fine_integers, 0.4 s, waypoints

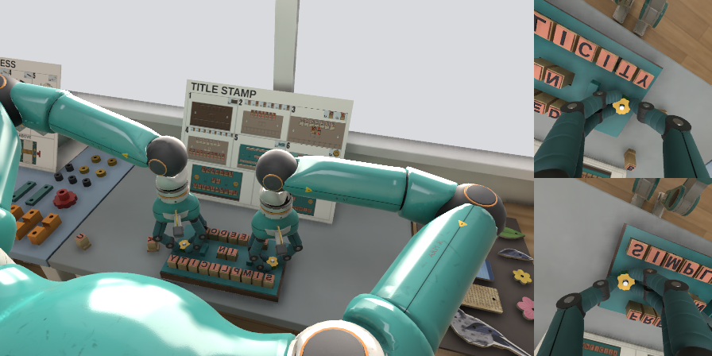R 396 -97 845, 0 -1 -100, -41 91 0, 13, tips 0 -15 144, 12 15 145, -12 16 145. L 385 102 845, 0 1 -100, -44 90 1, 12, tips 0 16 144, 12 -10 143, -12 -16 145. Base. Camera -77 -196 1451, 76 19 -63, 25 -97 1
39554,-9716,84548,6553,-30693,77,1324,0,-1466,14383,1152,1513,14527,-1151,1621,14547,38530,10157,84500,-7030,30579,100,1174,0,1594,14374,1151,-957,14298,-1152,-1622,14511,0,0,0

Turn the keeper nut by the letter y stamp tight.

39694,-9728,84549,4069,-31156,178,0,0,1133,12983,1151,-398,13717,-1151,-434,13711,38813,10128,84300,-4455,31062,87,0,0,-1013,13000,1151,-57,13898,-1151,488,13667,18,-7,-4
